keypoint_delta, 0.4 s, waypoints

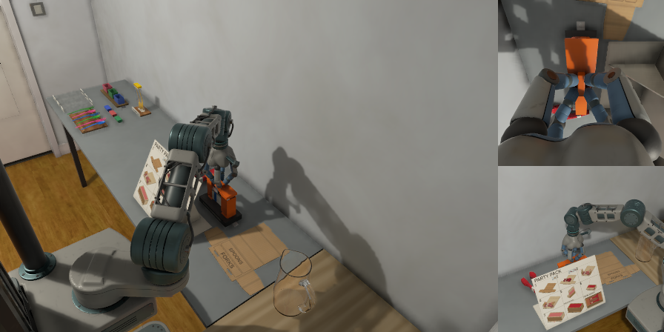R -78 859 1050, 0 100 -1, -99 0 12, 18, tips 0 -18 157, 19 0 157, 0 19 157, -18 0 157. Base. Camera 1012, 2 60 80, 100 -4 0

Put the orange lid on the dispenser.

R500513502489499498518499495t500511495i482500491m502483491r516500491 B500500500
